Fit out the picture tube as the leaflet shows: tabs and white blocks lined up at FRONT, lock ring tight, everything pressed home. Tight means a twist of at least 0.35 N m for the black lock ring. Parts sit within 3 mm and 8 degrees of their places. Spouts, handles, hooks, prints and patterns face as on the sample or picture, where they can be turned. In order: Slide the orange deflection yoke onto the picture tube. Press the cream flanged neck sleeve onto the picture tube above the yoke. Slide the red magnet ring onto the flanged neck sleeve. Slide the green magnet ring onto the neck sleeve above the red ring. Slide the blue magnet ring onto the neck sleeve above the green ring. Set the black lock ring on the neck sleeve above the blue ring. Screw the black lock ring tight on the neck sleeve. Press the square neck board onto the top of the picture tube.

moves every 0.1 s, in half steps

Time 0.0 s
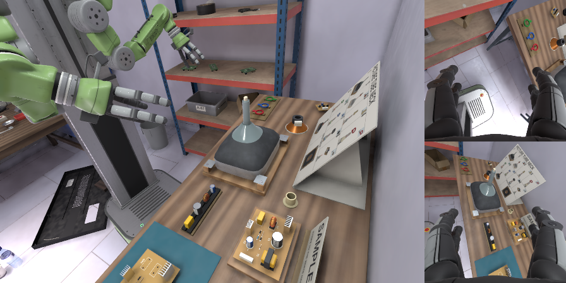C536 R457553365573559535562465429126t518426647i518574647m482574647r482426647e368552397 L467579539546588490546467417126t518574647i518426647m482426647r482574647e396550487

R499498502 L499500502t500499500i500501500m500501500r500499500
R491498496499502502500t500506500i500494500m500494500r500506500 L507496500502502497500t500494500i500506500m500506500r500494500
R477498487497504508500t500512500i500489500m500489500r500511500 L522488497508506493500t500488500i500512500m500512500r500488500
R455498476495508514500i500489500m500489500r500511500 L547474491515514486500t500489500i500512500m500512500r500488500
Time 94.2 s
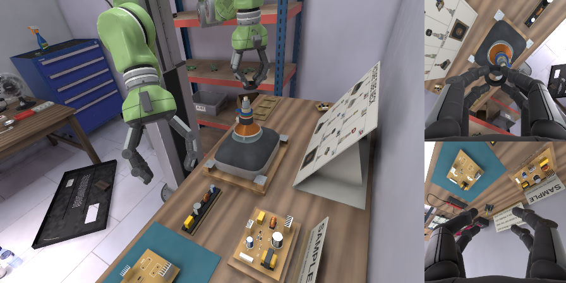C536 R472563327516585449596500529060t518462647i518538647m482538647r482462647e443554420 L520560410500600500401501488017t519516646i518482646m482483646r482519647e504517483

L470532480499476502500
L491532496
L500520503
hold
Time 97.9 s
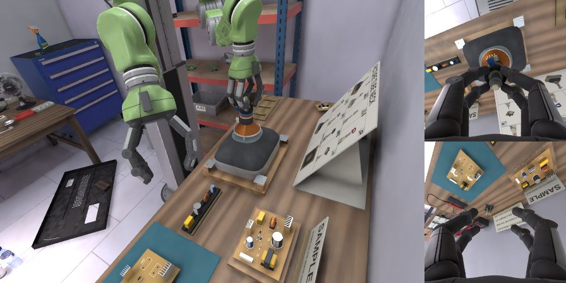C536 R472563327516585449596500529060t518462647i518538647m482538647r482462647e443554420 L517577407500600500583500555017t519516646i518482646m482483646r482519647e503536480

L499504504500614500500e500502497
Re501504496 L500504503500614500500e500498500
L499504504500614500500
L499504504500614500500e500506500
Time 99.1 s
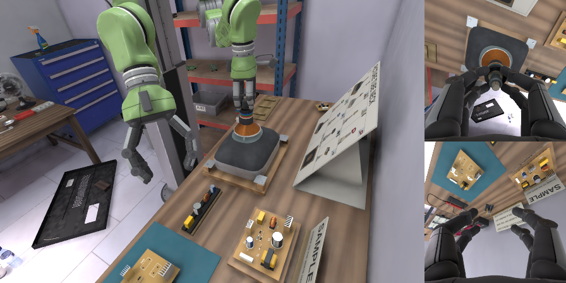C536 R471563327516584449596500529060t518462647i518538647m482538647r482462647e443554420 L517577408500600500464500407017t519516646i518482646m482483646r482519647e503538480

L500504503500606500500
L500504503499566502500
hold
L500504503500504500500
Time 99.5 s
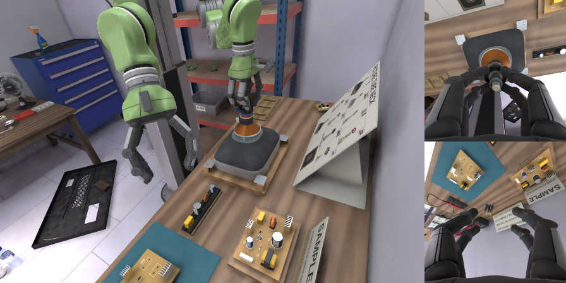C536 R472563327516584449596500529060t518462647i518538647m482538647r482462647e443554420 L517577408500600499431500428017t519516646i518482646m482483646r482519647e503540480

hold
Lt499487494r500477490
L500502503t499492497i500515494m500515494r500484494
L500500503t499502499i500503498m500502498r500497498
Lt499509501i500494500m500493500r500505500
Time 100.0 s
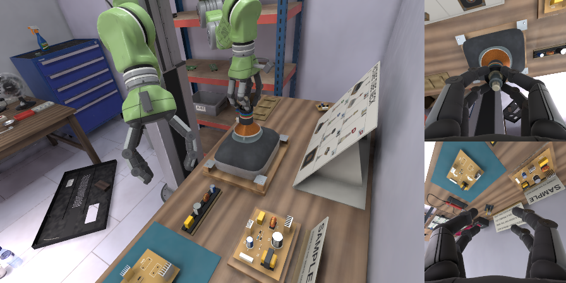C536 R472563327516585449596500529060t518462647i518538647m482538647r482462647e443554420 L517577408500600500430500428018t519517645i518482646m482483646r482519646e503540480

L500500503500496500500t499510501i500492501m500491501r500507500
L500500503500476500500i500491501m500490501r500508500
L498500503500452500500t500503500i500495500m500495500r500504500
L498498503500422500500i500499500m500499500r500501500
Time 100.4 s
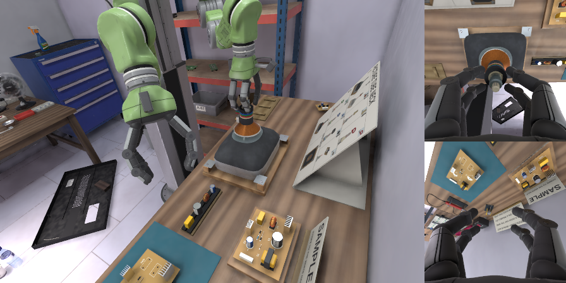C536 R472563327516585449596500529060t518462647i518538647m482538647r482462647e443554420 L517578408500600500451500413035t518526647i518474646m482474646r482526646e503539480

L498498503500398500500
L500498503498390499500
L499498502498388499500
L499500502500386500500
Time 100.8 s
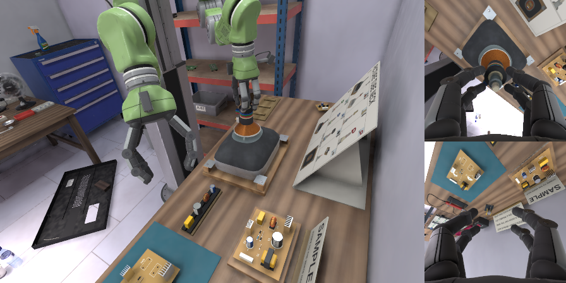C536 R472563327516585449596500529060t518462647i518538647m482538647r482462647e443554420 L517577408500600500531500405035t519526646i518475647m482475646r482525646e502535481

L499500502500386500500
L500498503500388500500
L500498503500388500500e500486500
L500498503500386500500
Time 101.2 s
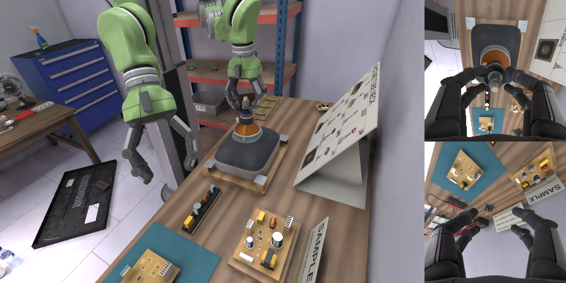C536 R472563327516585449596500529060t518462647i518538647m482538647r482462647e443554420 L517578408500600500592500460034t519526646i518475647m482475646r482525646e502531482

L499498502500386500500
L499498502500386500500
L500500503500386500500
L500500503500388500500
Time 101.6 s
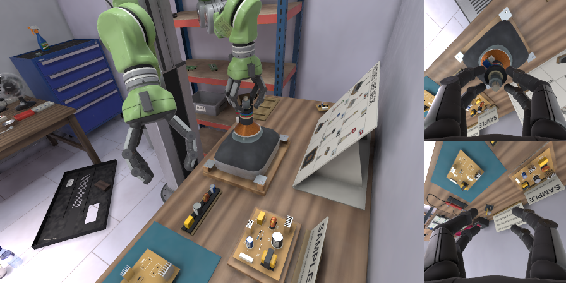C536 R472563327516585449596500529060t518462647i518538647m482538647r482462647e443554420 L517578407500600501590500543034t519526646i518475647m482475646r482525646e502526482

L500498503500388500500
L500498503500386500500
L502498504500386500500
L501498506500388500500e500498500
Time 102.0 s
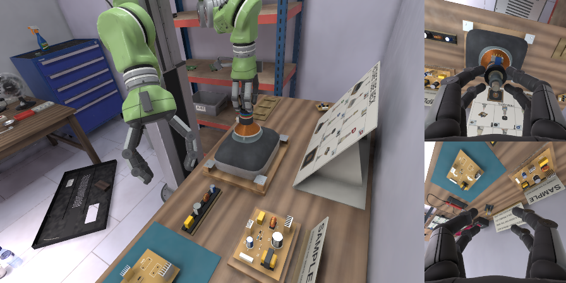C536 R472563327516585449596500529060t518462647i518538647m482538647r482462647e443554420 L517577407500600501528500596034t519526646i518475647m482475646r482525646e502521483

L499500504500386500500e500506500
L500500503500386500500e501504498
L500496503500386500500e501500498
L499498504500386500500e500502500
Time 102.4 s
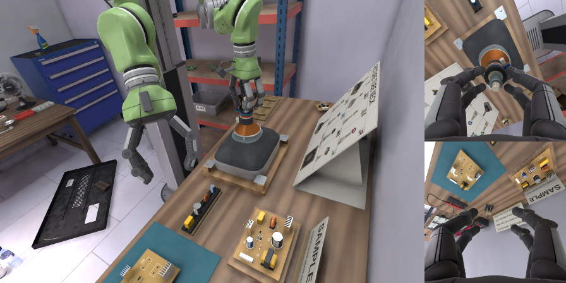C536 R472563327516585449596500529060t518462647i518538647m482538647r482462647e443555419 L517578408499600500446499584034t519526646i518475647m482475646r482525646e502522483

L499498504501386498500e500502500
L499498504501386498500
Re501498498 L500498503498386499500e499502502
L500498503498386499500
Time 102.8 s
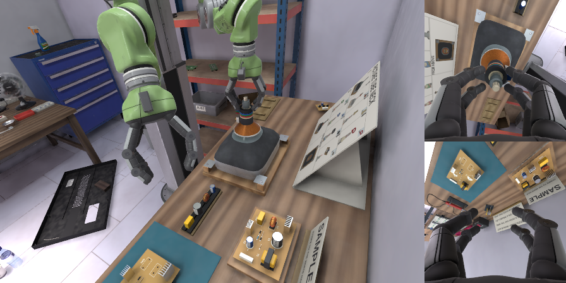C536 R472563327516585449596500529060t518462647i518538647m482538647r482462647e443555419 L517577408500600500401500515034t519526646i518475647m482475646r482525646e502522483

Re500498500 L499500504500388500500e500504500
L498498503500388500500
Re501498498 L498500503500394500500e500502500
L498498503498434499500
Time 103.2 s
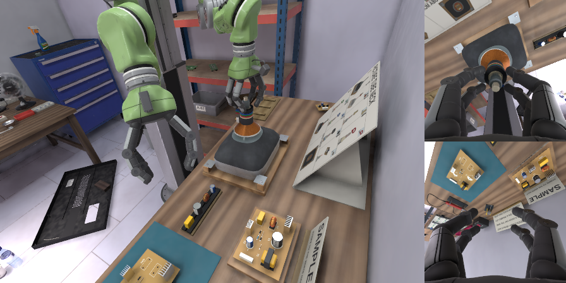C536 R472563327516585449596500529060t518462647i518538647m482538647r482462647e443554419 L517578408500600500419500441034t519526646i518475647m482475646r482525646e502521484

L499500504500476500500
L500498503500496500500
hold
Lt500498500i500503500m500502500r500498500
Lt500492500i500508500m500508500r500492500
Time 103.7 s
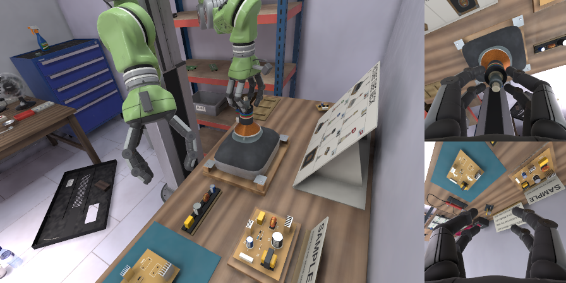C536 R472563327516585449596500529060t518462647i518538647m482538647r482462647e443554420 L517578408500600500422500437034t519525646i518475647m482475646r482525646e502522484

L500500503t500496500i500502500m500502500r500498500
Lt500495499i500508498m500508498r500492498
Lt500493498i500511497m500511497r500489497
Lt500495499i500509498m500509498r500491498
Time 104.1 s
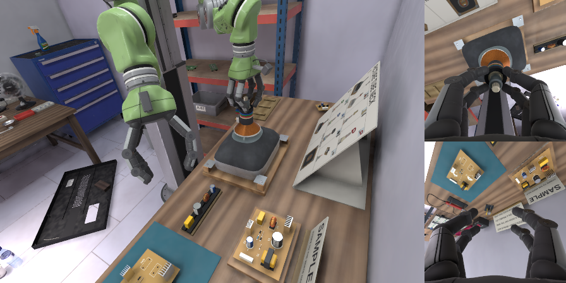C536 R472563327516585449596500529060t518462647i518538647m482538647r482462647e443554420 L517578408500600500422500437021t519519646i518482646m482482645r482520646e502522484

L499500504500504500500t500496499i500508498m500507498
L500502503500524500500t500497499i500509497m500508498r500490497
L500502503500548500500t500496498i500510496m500509497r500488496
L500502503500578500500t500495498i500511496m500510496r500487496
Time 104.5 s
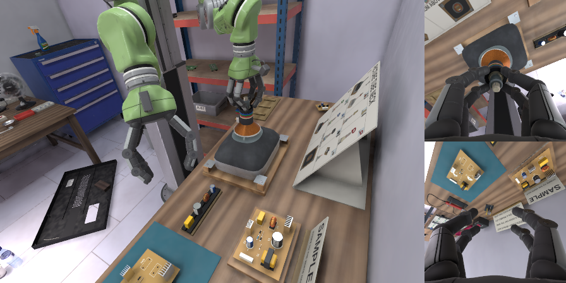C536 R472563327516585449596500529060t518462647i518538647m482538647r482462647e443554420 L517578408500600500412500452018t519517645i518483646m482483646r482520646e502522484

L500502503500602500500t500494498i500512495m500511496r500486495
L500502503500614500500i500514495m500513495r500484495
L500502503500616500500t500493497i500515494m500514494r500483494
L500502503500616500500t500492497i500516493m500515494r500482493
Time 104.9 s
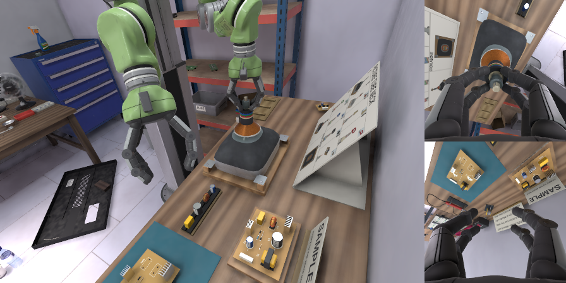C536 R472563327516585449596500529060t518462647i518538647m482538647r482462647e443554420 L517578408500600500404500529018t519516645i518483646m482483646r482520646e502525483

L499502504500616500500t499491496i500518492m500516493r500480492
L499502504500616500500t499490496i500519492m500517493r500479492
L499502504500614500500t499489496i500520491m500519492r500478491
L499502504500616500500
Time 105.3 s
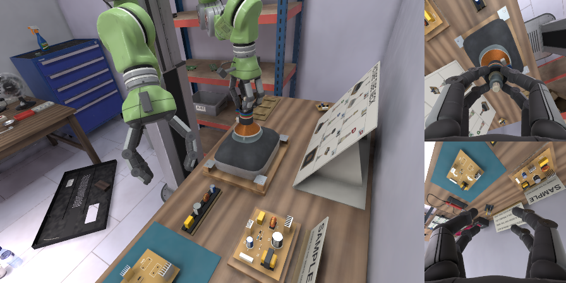C536 R472563327516585449596500529060t518462647i518538647m482538647r482462647e443554420 L517578407500600500460500591017t519516645i518482646m482483646r482520646e502529482

L500502503501616498500
L500502503501616498500
L502502504500614500500
L502502504500614500500
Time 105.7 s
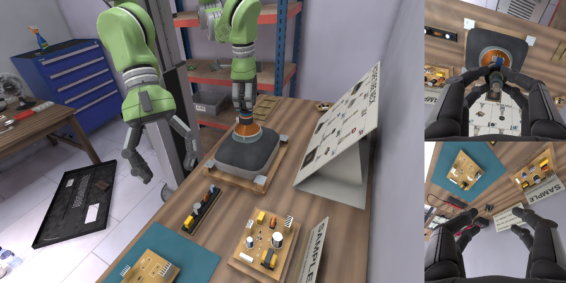C536 R471563327516585449596500529060t518462647i518538647m482538647r482462647e443554420 L517578407500600500543500590017t519516645i518482646m482483646r482520646e503532481

R500498503 L502502504500616500500
L502502504500616500500
L502502504498616499500
L502502504498614499500
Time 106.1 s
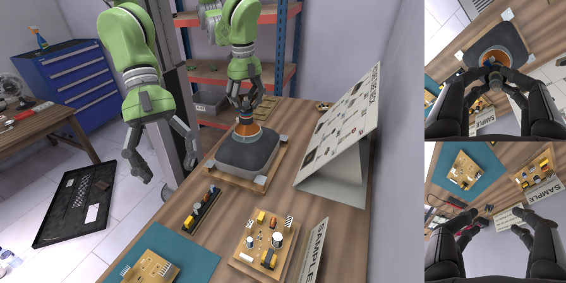C536 R471563327516585449596500529060t518462647i518538647m482538647r482462647e443554420 L516578408500600500596500527017t519516645i518482646m482483646r482519646e503536481

L500502503501614498500e498508499
L500502503501614498500
L502502504500616500500e500504500
L502502504500616500500
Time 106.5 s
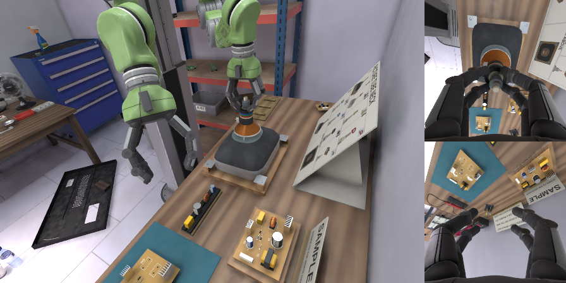C536 R472563327516585449596500529060t518462647i518538647m482538647r482462647e443554420 L516578408500600500584500445017t519516645i518482646m482483646r482519646e503538480

L500502503500616500500e501502498
Re499500502 L502502501500616500500e500496503
L502502501498616499500
Re501502498 L500502503498614499500e500504500
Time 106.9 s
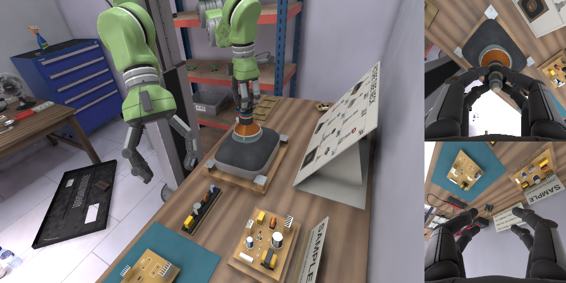C536 R471563327516584449596500529060t518462647i518538647m482538647r482462647e443554420 L517578408500600500513500401017t519516645i518482646m482483646r482519646e503538481

L502502501500614500500
L502502501500614500500
L500502503500608500500
L500502503500568500500
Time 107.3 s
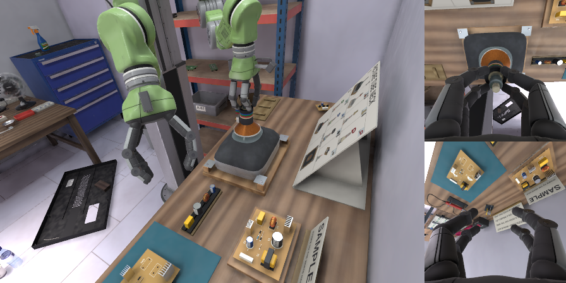C536 R471563327516585449596500529060t518462647i518538647m482538647r482462647e443554420 L517578408500600500436500423017t519516645i518482646m482483646r482519646e503540480

L500502503500526500500
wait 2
L500500503t499489495i500521491
L500498503t499494497i500515494m500513494r500484494
Lt499503500i500502498m500501499r500496498
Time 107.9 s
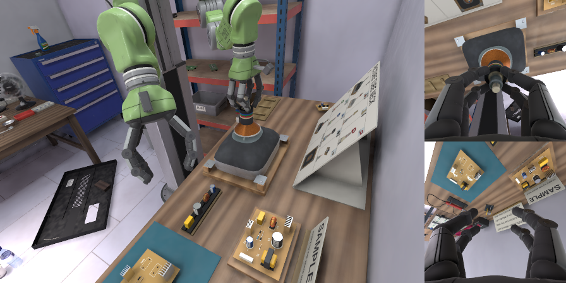C536 R471563327516585449596500529060t518462647i518538647m482538647r482462647e443554420 L517578408500600500428500431017t519516645i518482646m482483646r482519646e503540480

L500498503500496500500t499509501i500494500m500492500r500505500
L499498502498476499500t499510502i500492501m500491501r500506501
L499498502498452499500t500510502i500491501m500491501r500507501
L498500503500424500500t500503501i500496501m500496501
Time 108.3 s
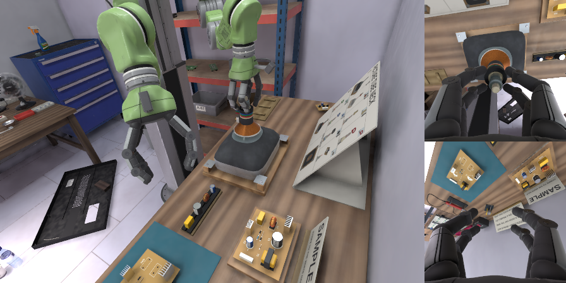C536 R472563327516585449596500529060t518462647i518538647m482538647r482462647e443554420 L517578408500600500441500419033t518525647i518476647m482476646r482524647e503539480

L498498503500400500500r500501500
L500498503500390500500
L500498503500390500500
L500500503500390500500
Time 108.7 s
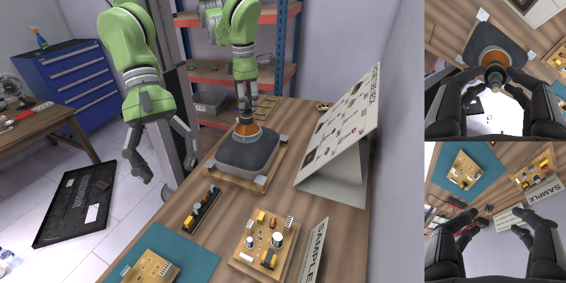C536 R471563327516585449596500529060t518462647i518538647m482538647r482462647e443554420 L517578408500600500515500401035t518526647i518474647m482474647r482526647e503535481

L499498502498388499500
L499498502498390499500
Re501502498 L498500503500388500500e500486500
L499498502499390502500
